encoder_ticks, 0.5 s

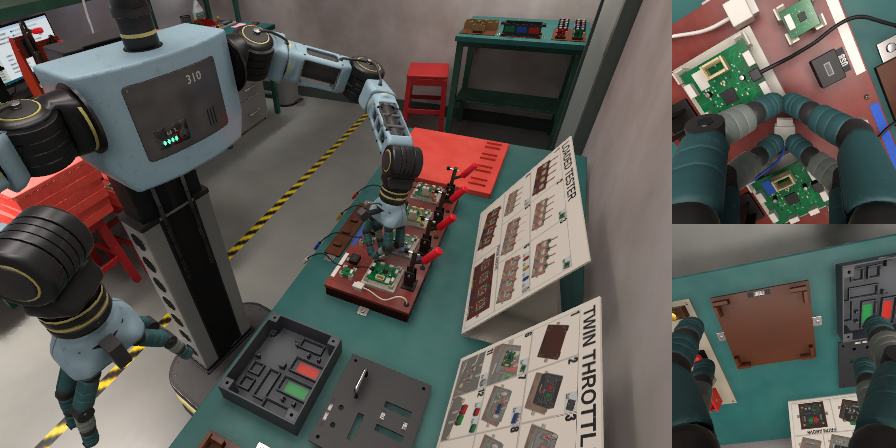R joints 80 79 -73 113 -89 97 123, 418 -359 258, 0 0 -100, 0 100 0, 112, tips 19 -66 131, 19 66 131, -19 66 131, -19 -66 131. L joints 61 50 -80 97 83 -72 25, 453 178 74, -8 -25 -97, -95 32 -1, 0, tips 19 5 131, 19 -8 130, -19 -8 131, -19 9 131. Torso joints 757. Base. Camera 787 -400 707, -48 60 -64, 81 59 -5
2954,2951,1223,3331,1036,3156,3450,112,19,-66,131,19,66,131,-19,66,131,-19,-66,131,2737,2621,1139,3148,2997,1223,2327,0,19,5,131,19,-8,130,-19,-8,131,-19,9,131,757,0,0,2048

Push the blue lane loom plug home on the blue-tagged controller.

2954,2951,1223,3331,1037,3157,3450,112,19,-66,131,19,66,131,-19,66,131,-19,-66,131,2705,2665,1156,3202,2949,1307,2620,0,19,3,129,19,-4,129,-19,-2,129,-19,4,129,756,0,0,2048
